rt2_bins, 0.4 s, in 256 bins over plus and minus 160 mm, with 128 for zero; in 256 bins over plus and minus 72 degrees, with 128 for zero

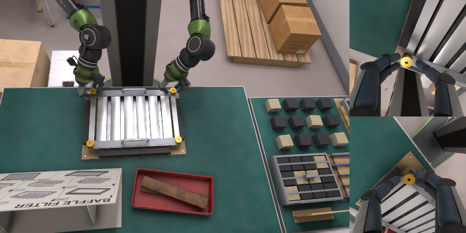R 267 -151 59, -2 0 -100, -81 59 1, 31, tips 0 -24 145, 12 24 146, -12 24 146. L 262 158 59, -2 1 -100, 30 -95 -1, 31, tips 0 25 145, 12 -23 147, -12 -23 147. Base. Camera 787 3 877, -44 16 -88, 9 99 14

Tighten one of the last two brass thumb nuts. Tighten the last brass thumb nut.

0 128 129 126 128 128 164 216 128 133 128 128 124 128 128 125 128 129 128 126 128 128 164 216 128 124 128 128 133 128 128 133 128 128 128 128
